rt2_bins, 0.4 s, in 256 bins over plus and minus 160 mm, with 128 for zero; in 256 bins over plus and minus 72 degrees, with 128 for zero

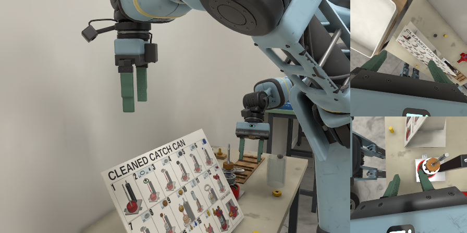R 301 -141 144, -8 52 -85, 99 15 0, 48. L 401 356 411, 0 0 -100, 40 -92 0, 110. Base. Camera 22 866 515, 48 -85 -21, -87 -49 -2

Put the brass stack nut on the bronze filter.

0 122 130 117 128 128 128 143 128 128 128 128 128 128 0 128 128 128
